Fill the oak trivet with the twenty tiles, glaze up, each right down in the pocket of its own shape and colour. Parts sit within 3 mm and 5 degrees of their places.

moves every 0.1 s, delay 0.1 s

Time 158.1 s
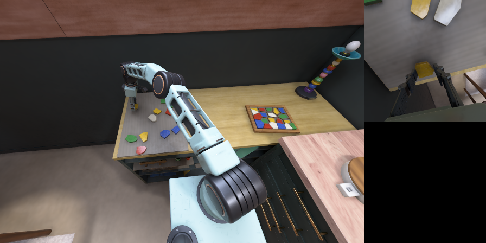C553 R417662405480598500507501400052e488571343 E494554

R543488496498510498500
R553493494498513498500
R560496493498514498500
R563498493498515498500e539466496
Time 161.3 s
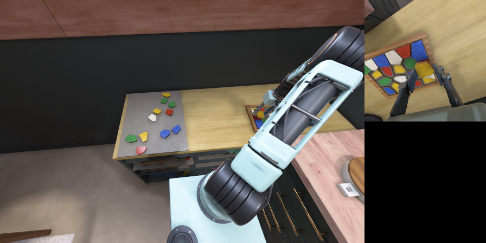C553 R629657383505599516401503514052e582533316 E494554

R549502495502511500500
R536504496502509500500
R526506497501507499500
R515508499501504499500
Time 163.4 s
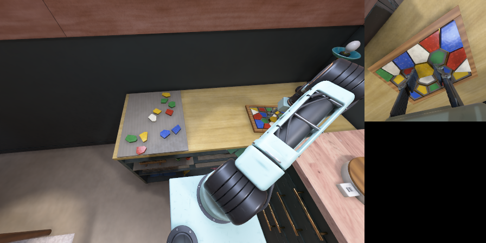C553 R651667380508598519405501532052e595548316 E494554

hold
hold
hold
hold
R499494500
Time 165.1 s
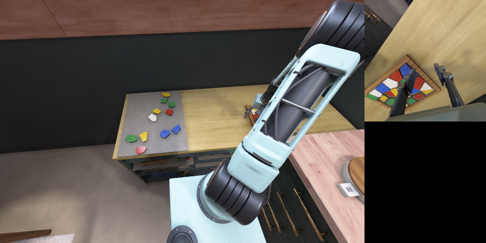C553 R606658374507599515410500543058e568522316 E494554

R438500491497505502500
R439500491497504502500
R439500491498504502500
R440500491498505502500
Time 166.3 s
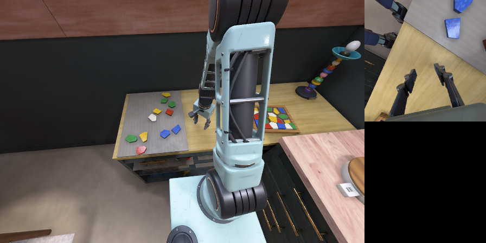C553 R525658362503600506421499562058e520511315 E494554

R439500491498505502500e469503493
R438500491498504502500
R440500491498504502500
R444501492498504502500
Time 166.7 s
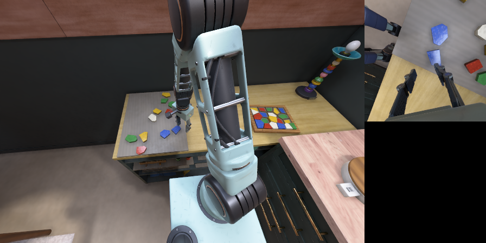C553 R498658358502600503426500567058e506512311 E494554

R452503493498504501500
R465505495499503501500
R475507496
R486509497500501501500
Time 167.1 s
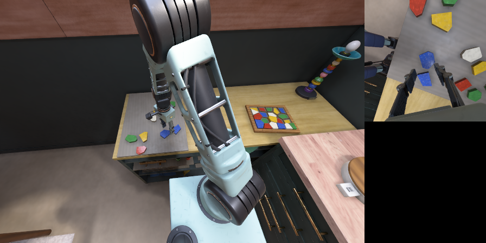C553 R477659355501600501430500571058e495516309 E494554

R492510499
R497509500
R500507501
hold
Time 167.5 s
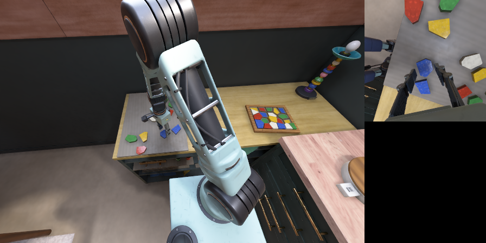C553 R473663354501600501430500572058e491518311 E494554

R500501500
hold
hold
R500505500499500500503
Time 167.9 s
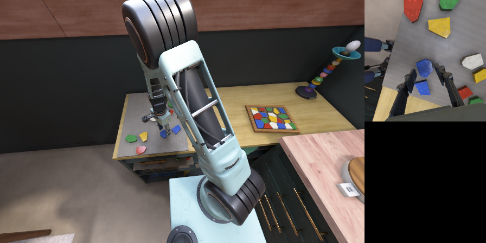C553 R473664355501600501430500572058e491519312 E494554

R500510500
R500511500500500500500
R500508500
hold
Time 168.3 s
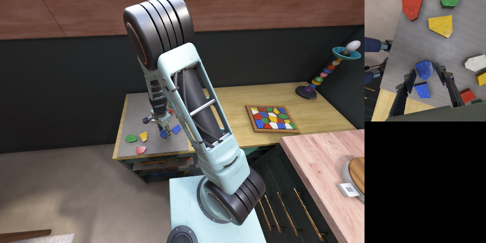C553 R473668355501600500430500572061e490521314 E494554

hold
hold
R500500500500500500479
hold
hold
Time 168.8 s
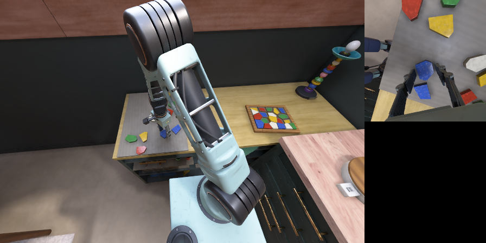C553 R473668355501600500430500572061e490522314 E494554

hold
hold
hold
hold
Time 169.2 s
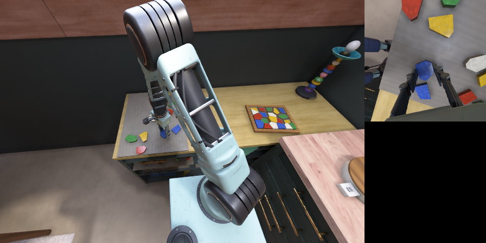C553 R473668355501600500430500572048e490522314 E494554

hold
R500494501
R502487501
R509483501500497500500
R517484503500493500500
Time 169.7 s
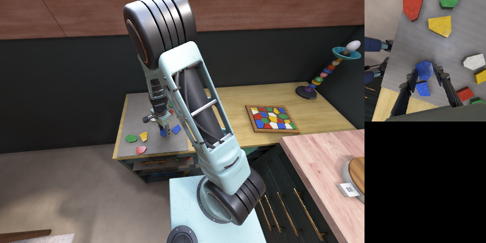C553 R474664355501600500430500571048e491520313 E494554

R531487507500489500500
R543491510500485500500
R554495513500480500500
R560497514500478500500
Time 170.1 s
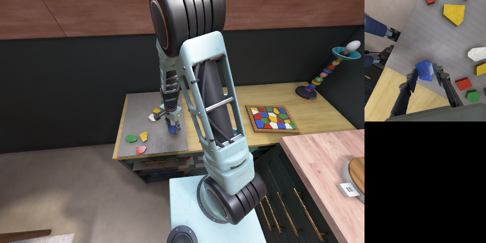C553 R489659358500600501417500556048e501515313 E494554

R563499514500477499500
R562499515500477499500
R563500514500477499500
R563500514500477500500
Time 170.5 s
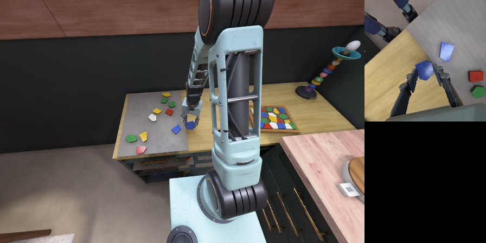C553 R516659364500600500403500525048e519514318 E494554

R563500515500476500500
R563499515500477499500
R564500514500477499500
R563500514500477499500
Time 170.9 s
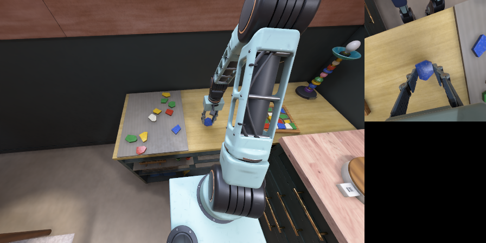C553 R544659370500600500401500490048e538515321 E494554

R564500515501476499500
R564500514501476500500
R563499514500477500500
R564499515500477499500
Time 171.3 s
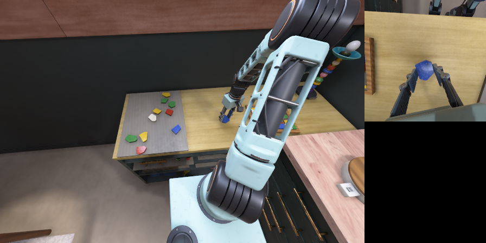C553 R572659377500600500410500456048e557520322 E494554

R563500515501476499500
R563500514501476499500
R563499514501477499500
R563500515501477499500
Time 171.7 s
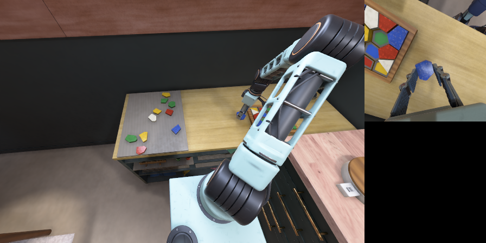C553 R599659383501600499431500427048e573530321 E494554

R564500515500476500500
R562500514500477500500
R556500513501480499500
R549501511502482499500
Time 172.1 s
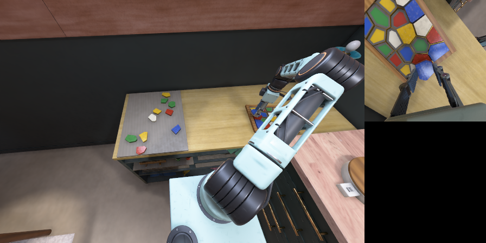C553 R626659389500600499460499408048e588545321 E494554

R538502509501486499500
R526504507501490499500
R514505505501494498500
R508505502500497499500
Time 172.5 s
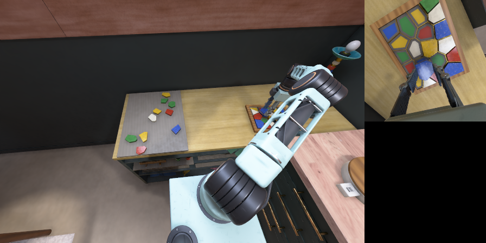C553 R641661392500600500478500402048e595560323 E494554

R503504501
R501504501
hold
hold
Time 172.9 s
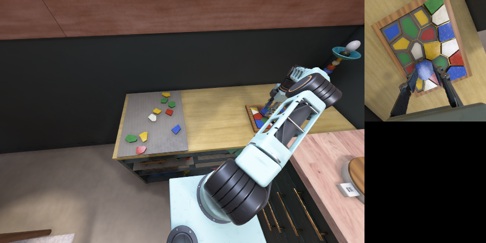C553 R642663392501600499480500402048e595563324 E494554

hold
R500504500
R500509500
R500510501
R500507501
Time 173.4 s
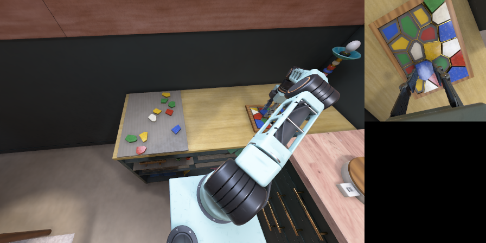C553 R642665392501600499480499402048e595564324 E494554

R500505500
R500504500
hold
hold
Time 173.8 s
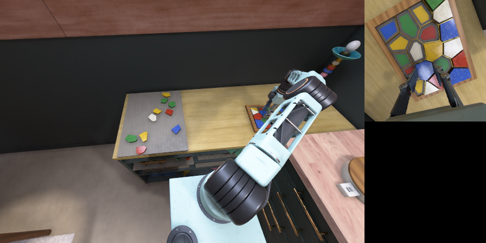C553 R642667393501600499480500402048e595566325 E494554

hold
R500500499500500500510
R500500500500500500506
R500500500
hold
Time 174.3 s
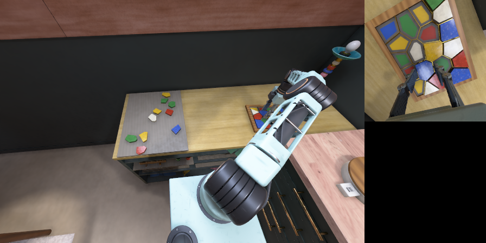C553 R642667393501600499480500402054e595566325 E494554

hold
hold
R500493500
R498486500
R492482502
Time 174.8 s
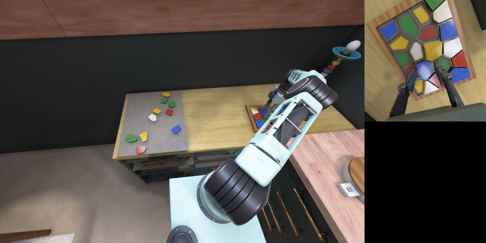C553 R642666393501600499480500402054e595566324 E494554

R484483504501501500500
R471487509501502501500
R459490512501503502500
R448494515501503502500
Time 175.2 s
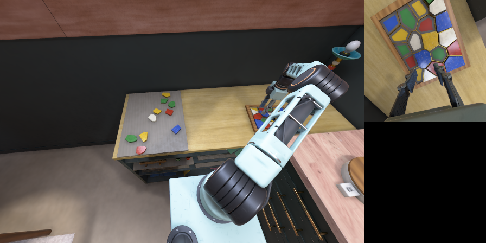C553 R633659395500600501477501403054e592557324 E494554

R444497516501504502500
R441499517501504503500e483485507
R440500517501504503500
R441500516501504503500
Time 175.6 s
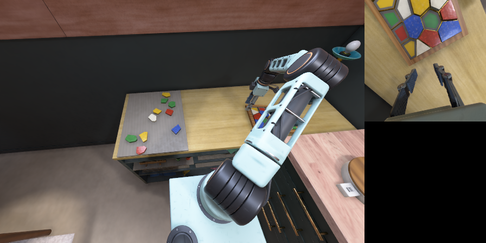C553 R608658402497600503472502404054e585548326 E494554

R441499517501504503500
R442500517501504503500
R441500517501504503500
R441500517501504503500
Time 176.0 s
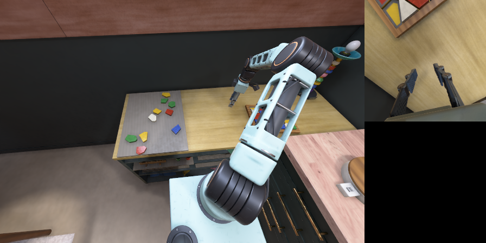C553 R582658410494600505466503406054e575543331 E494554

R441500517501504503500
R441500517502504503500
R441500517502504503500
R441499517501504503500
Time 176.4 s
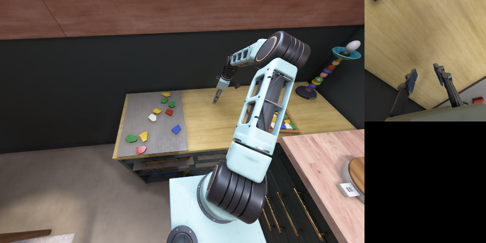C553 R556658417491599508460503408054e564542336 E494554

R441500517501503503500
R441500517501503503500
R441500516501504503500
R441500517501504503500
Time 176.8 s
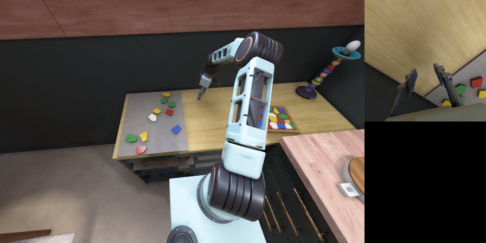C553 R530658425487599509455503411054e552544342 E494554

R440500517501504503500
R442500517501504503500
R441499517502504503500
R442500517502504503500
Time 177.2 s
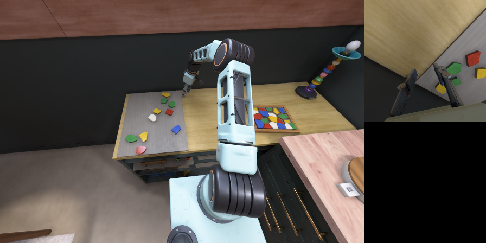C553 R504658432484598511449502414054e538550347 E494554

R442500517501504503500
R446501516501503503500
R455503513501503502500
R467504510501503502500
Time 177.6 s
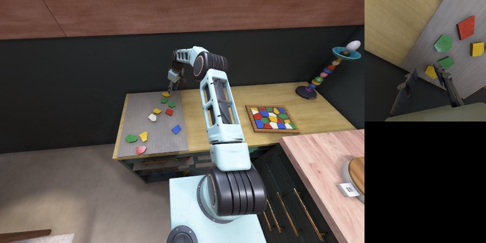C553 R480658439481597513445501417054e523560351 E494554

R476507507
R486509504
R493509502501500501500
R498507502
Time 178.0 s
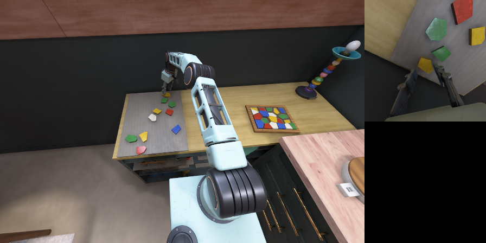C553 R471661442480597514443500418054e515569352 E494554

R500507501
hold
hold
hold
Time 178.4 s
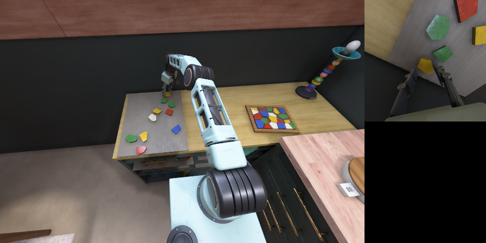C553 R471663442480597515443500418054e514571352 E494554

R500500500
R500501500500500500508
R500506500
R499511500
R499513500
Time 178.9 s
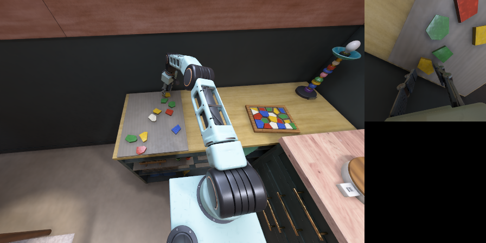C553 R471664442479597515443501418060e514571353 E494554

R500510500
hold
hold
hold
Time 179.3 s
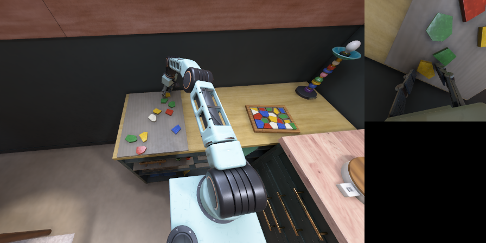C553 R471668442480597515443501418062e514574353 E494554

R500500500500501500479
hold
hold
hold
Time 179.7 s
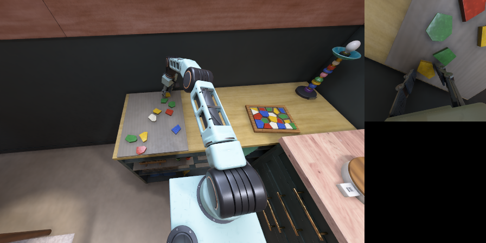C553 R471668442480597515442501418057e514574353 E494554

hold
hold
hold
R500500500500500500490
hold
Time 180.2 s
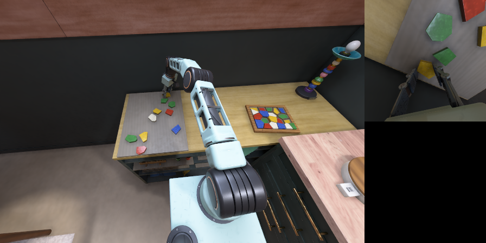C553 R471668442480597515442501418049e514574353 E494554

hold
hold
hold
R500492500
R501483500
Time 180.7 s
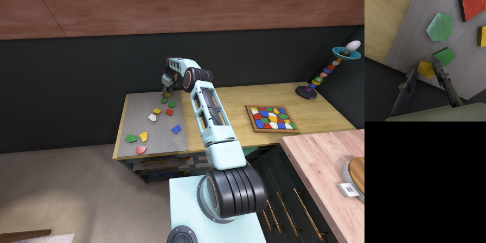C553 R471668442480597515442501418049e514574353 E494554

R508478498500501500500
R517479495499503500500
R532482493499506500500
R543487491498509499500
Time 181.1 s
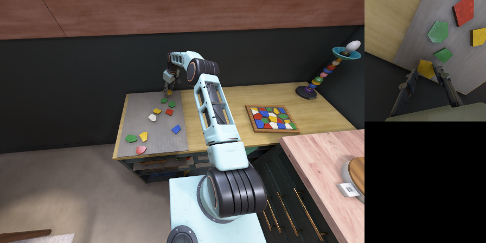C553 R476659441480597516439501420049e517565352 E494554

R554492488498511499500
R560496487498511499500e535472491
R563498486498512499500
R564500486498513499500
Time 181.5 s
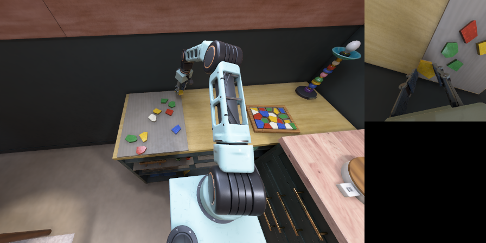C553 R500656436484597517427500431049e530551348 E494554

R564500486498513499500
R562500486499512499500
R564500486499512499500
R564500486499513499500
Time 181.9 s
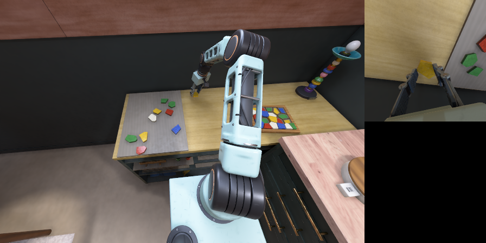C553 R528656429488598518416500447049e543542343 E494554

R563500487499513499500
R563500487499512499500
R564499487499512499500
R564500486499513499500
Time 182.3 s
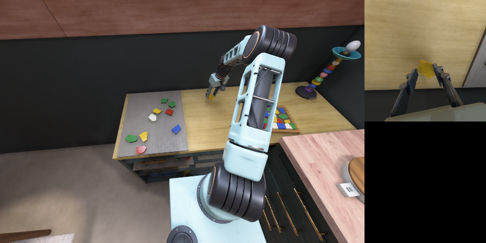C553 R556656424493598519407500464049e554539338 E494554

R563501486500513499500
R562500487500512499500
R564499486500513499500
R563500486501513499500
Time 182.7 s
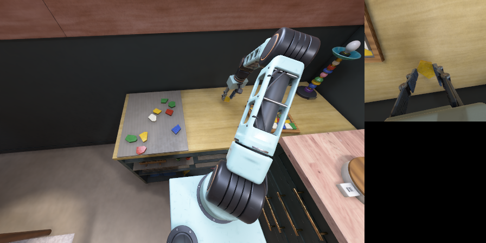C553 R583656418497598519402501482049e565538334 E494554

R564500486501513499500
R564500486501512500500
R564500487501512500500
R563500487501513499500
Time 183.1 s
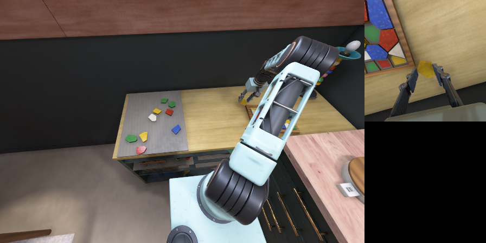C553 R611657411501598520400501501049e575542330 E494554

R562499487501513499500
R563499486502513499500
R564500486502512499500
R563500486502512499500
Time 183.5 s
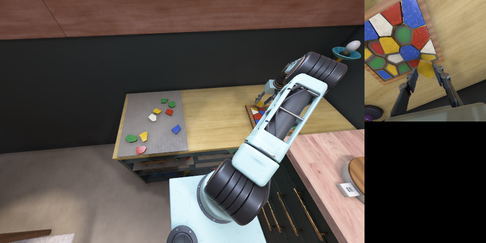C553 R638656405506598521402501521049e585549327 E494554

R557501488502511500500
R550503490502510500500
R538505492501508499500
R526507495501505499500
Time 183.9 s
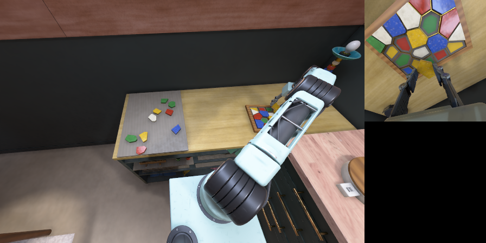C553 R662657400509597522407500536049e595564324 E494554

R515508497501503499500
R508509499
R503508500
R501507500
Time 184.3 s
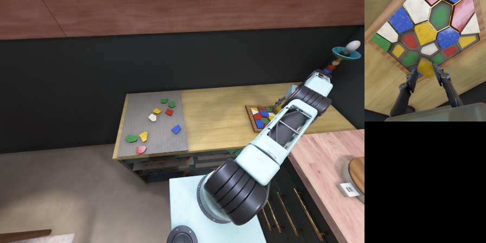C553 R668661399510597523408500539049e598574324 E494554

R500504500
hold
hold
hold
